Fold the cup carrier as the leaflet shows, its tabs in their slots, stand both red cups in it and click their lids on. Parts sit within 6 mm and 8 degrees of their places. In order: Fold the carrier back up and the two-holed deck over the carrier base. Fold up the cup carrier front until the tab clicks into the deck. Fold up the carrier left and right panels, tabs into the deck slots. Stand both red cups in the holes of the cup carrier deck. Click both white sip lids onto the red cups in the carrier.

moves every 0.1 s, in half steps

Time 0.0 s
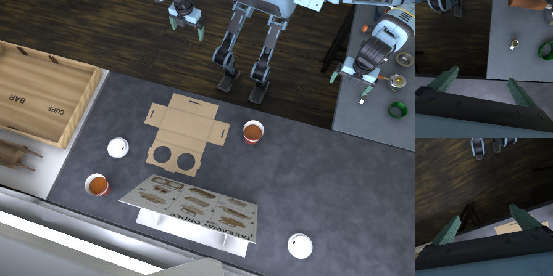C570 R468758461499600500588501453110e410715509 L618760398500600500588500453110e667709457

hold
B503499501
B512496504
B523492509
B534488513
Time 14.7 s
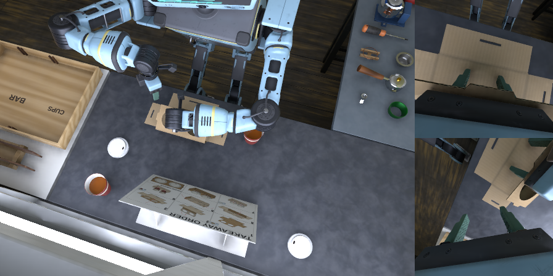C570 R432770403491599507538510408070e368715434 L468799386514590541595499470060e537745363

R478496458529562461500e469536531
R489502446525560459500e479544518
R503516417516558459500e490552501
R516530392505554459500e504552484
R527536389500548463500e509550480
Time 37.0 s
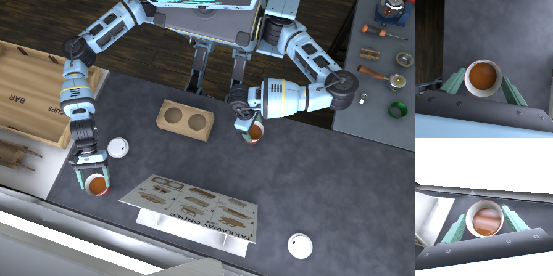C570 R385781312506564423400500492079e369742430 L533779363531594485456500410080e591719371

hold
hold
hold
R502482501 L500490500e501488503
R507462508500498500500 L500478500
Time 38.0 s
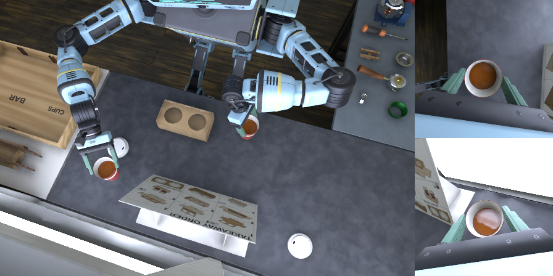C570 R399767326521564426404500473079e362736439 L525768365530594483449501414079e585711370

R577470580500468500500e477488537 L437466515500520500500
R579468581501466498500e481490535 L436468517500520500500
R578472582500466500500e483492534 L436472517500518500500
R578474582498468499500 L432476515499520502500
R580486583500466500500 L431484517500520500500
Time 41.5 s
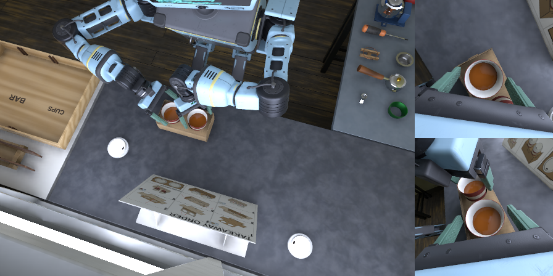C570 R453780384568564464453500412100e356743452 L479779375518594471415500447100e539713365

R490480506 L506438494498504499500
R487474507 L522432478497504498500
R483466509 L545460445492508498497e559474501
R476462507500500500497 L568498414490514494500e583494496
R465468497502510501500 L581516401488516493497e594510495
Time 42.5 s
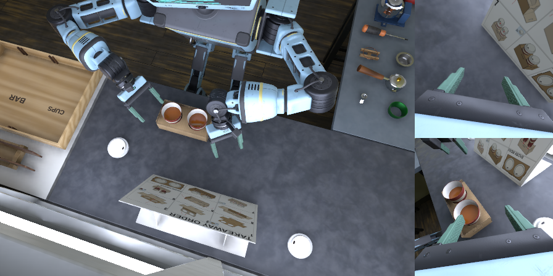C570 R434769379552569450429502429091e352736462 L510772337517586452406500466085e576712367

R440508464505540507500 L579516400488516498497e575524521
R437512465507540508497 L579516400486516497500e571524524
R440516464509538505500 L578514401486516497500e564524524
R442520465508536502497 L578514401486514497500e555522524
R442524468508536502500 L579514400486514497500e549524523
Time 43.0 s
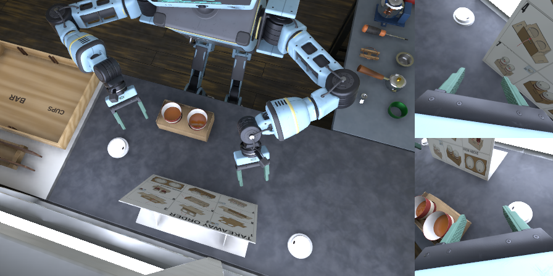C570 R418772369528575440409501459082e353735461 L531776310512579440402500480082e594718373

R443528471508536502500 L578516401488516498500e538524519
R444528469507536504500 L576514400487516499500e531518518
R447532473508534502500 L576516400487516499500
R452526475508530502500 L576512400486516501500
R457524478506528501500 L575514402486514501500
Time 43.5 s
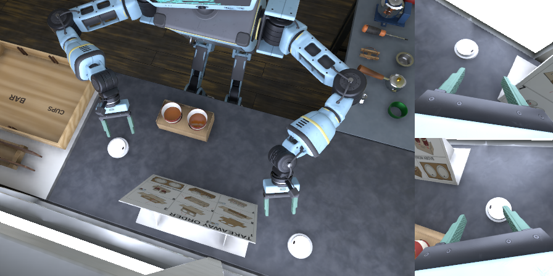C570 R403780362507580440401501490082e354737457 L553780283503571430400500495082e602725377

R467520482503522502500 L570512406487514499500
R472518484503518502500 L561510415488514500500
R478514490503514502500 L546508434490510501500
R486508492502510501500 L529504457492506502500e485506489
R493504496 L512500479
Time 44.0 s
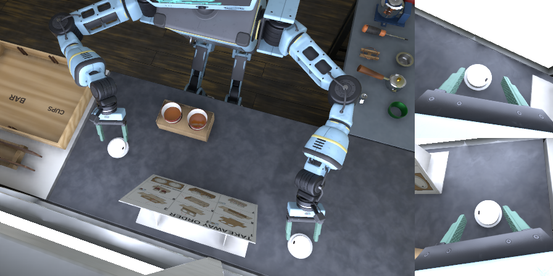C570 R396784358496582442400500506082e355738454 L568783264496565424400500506082e599729374

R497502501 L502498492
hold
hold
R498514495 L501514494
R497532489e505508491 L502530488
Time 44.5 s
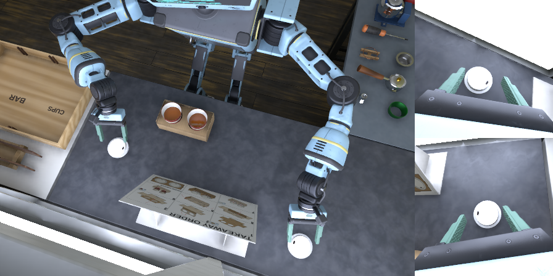C570 R395786358496582442400500507082e355739454 L569784262495564423400500506082e598730374

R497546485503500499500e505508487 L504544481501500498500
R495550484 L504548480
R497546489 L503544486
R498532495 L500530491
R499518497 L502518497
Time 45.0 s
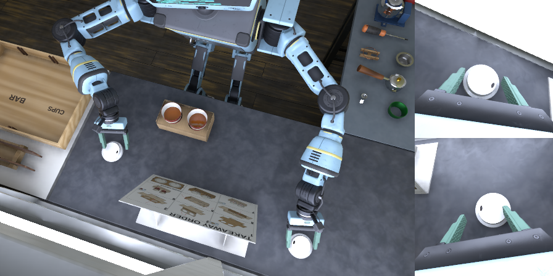C570 R395796354496582443400500507082e357742451 L570795258496564424400500506082e592736370

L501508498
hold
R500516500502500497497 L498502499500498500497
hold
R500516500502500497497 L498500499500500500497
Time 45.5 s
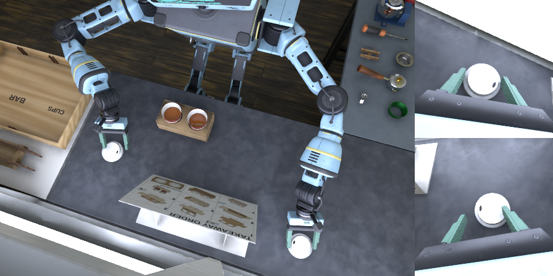C570 R394796354495582442400499507079e357742451 L570796258496564423400500505079e592736370

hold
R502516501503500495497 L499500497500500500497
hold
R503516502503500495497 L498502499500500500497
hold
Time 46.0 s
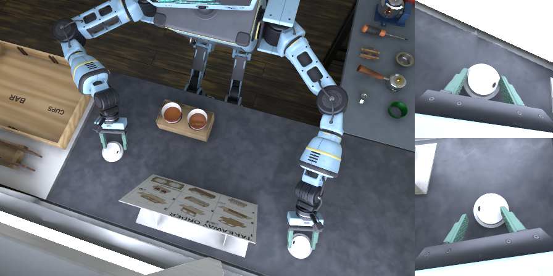C570 R394796354494582442400498507072e357742451 L570796258496564423400500505071e592736370

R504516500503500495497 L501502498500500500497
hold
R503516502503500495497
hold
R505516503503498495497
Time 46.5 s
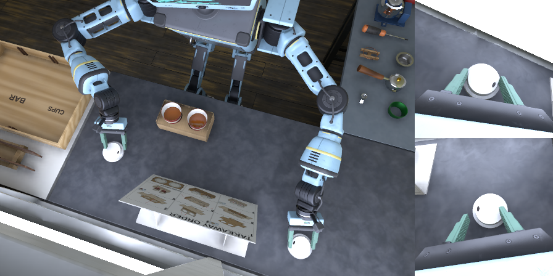C570 R394796354495581442400499507067e357742451 L570796258496564423400500505069e592736370

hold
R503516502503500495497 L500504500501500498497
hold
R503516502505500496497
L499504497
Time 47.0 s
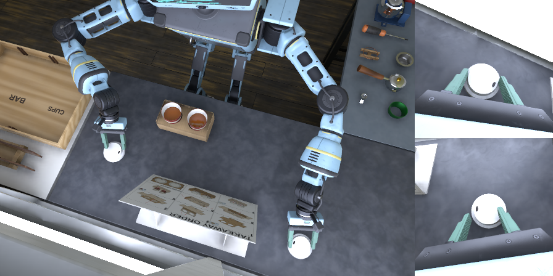C570 R394796354495581442400499507059e357742451 L570796258496564423400501505069e592736370

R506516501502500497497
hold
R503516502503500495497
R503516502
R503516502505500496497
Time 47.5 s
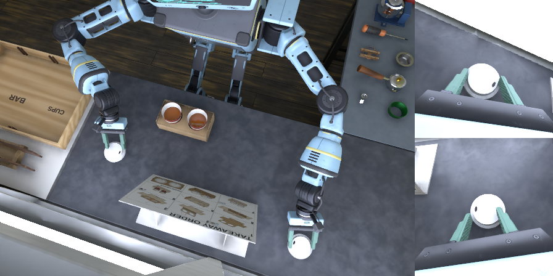C570 R394796354495581442400499507054e357742451 L570795258496564423400501505069e592736370

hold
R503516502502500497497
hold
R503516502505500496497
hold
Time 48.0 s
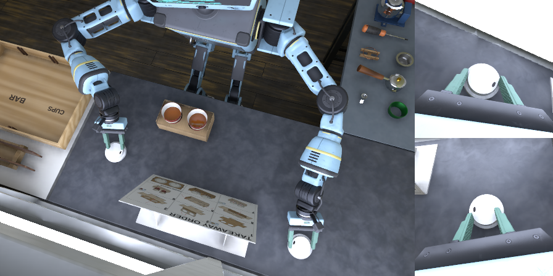C570 R394796354495581442400499507047e357742451 L570795258496564423400501505069e592736370

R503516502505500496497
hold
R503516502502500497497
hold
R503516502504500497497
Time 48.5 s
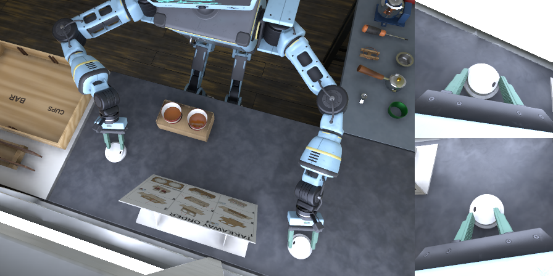C570 R394796354495581442400499507043e357743451 L570795258496564423400501505069e592736370

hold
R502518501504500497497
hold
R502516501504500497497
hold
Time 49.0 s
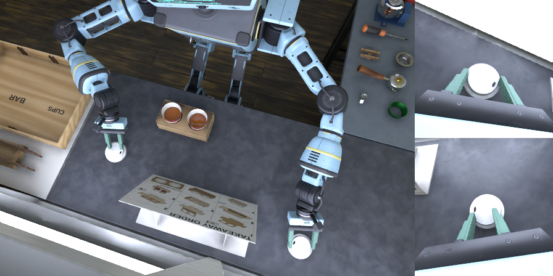C570 R394796354496581442400500507036e357743451 L570795258496564423400501505068e592736370

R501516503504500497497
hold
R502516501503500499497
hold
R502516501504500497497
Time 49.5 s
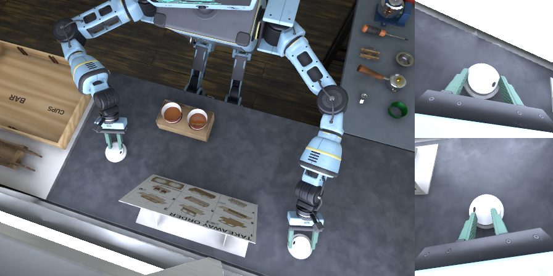C570 R394796354496581442400500507031e357743451 L570795258496564423400501505068e592736370

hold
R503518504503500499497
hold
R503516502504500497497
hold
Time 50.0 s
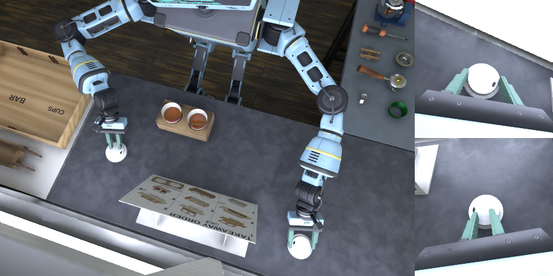C570 R394796354496581442400500507024e357743451 L570795258496564423400501505068e592736370

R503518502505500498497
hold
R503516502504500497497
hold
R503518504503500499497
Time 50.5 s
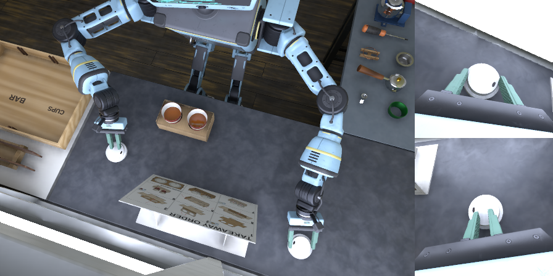C570 R394796354496581442400500507019e357743451 L570795258496564423400501505068e592736370

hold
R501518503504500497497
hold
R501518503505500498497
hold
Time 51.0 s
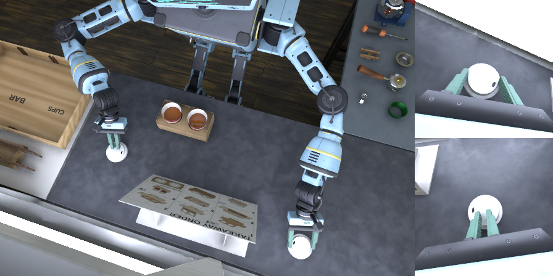C570 R394796354496581442400500507012e357743451 L570795258496564423400501505068e592736370

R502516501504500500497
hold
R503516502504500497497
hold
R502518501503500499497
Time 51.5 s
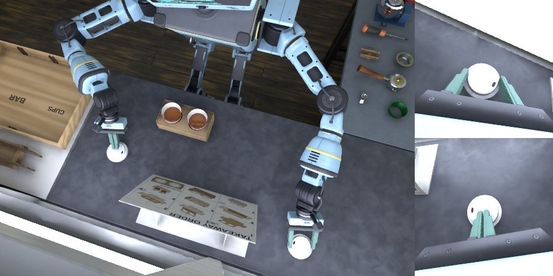C570 R394796354496581442400500507002e357743451 L570795258496564423400501505068e592736370

R502512501503500499540
R501500503503500499540
R502490501503500499540
R499486490503500499540
R499490481501500498540
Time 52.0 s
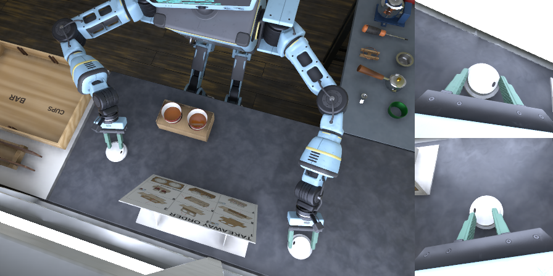C570 R394794354496582443400500507043e357742450 L570795258497564423400501505068e592736370

R500496479500500500536
R499500481
R500500488
L500504500
hold
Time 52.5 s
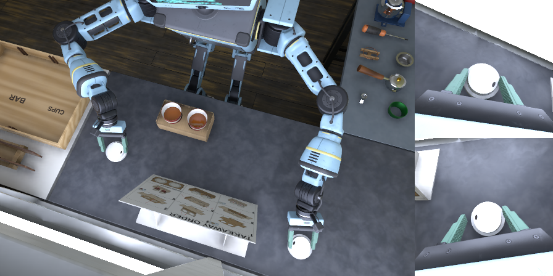C570 R394794350496582443400500507079e358742448 L570795258497564423400501505068e592736370

hold
R496508500
R491516500
R494520499e499498502
R498518499
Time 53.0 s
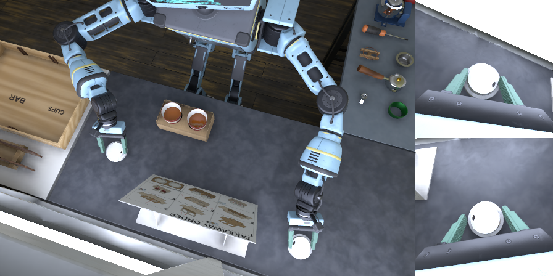C570 R393797350496582443400500507079e358742448 L570795258497564423400501505068e592736370

R501512498
R500510500
R500506500
hold
hold
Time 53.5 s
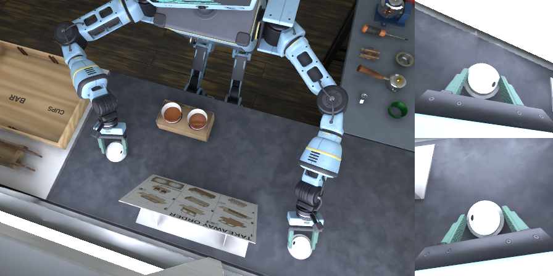C570 R393798350496582443400500507079e358743448 L570795258497564423400501505068e592736370

R500502500500500500497
hold
R502502501501500498497
hold
R501502498500500500497
